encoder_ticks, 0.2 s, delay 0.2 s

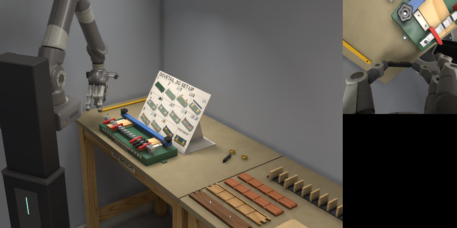R joints -3 28 1 122 -10 34 165, 505 31 130, 0 0 -100, -98 -19 0, 61, tips 0 -43 176, 30 97 175, 0 42 178, -30 105 172. Torso joints 880. Base. Camera -1443 -1157 1053, 85 35 -40, 38 -92 0
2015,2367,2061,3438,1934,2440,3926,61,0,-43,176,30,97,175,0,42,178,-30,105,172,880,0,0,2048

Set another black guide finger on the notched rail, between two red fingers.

1920,2322,1828,3557,2166,2394,3930,46,0,-37,175,30,97,175,0,33,177,-30,108,170,880,0,0,2048
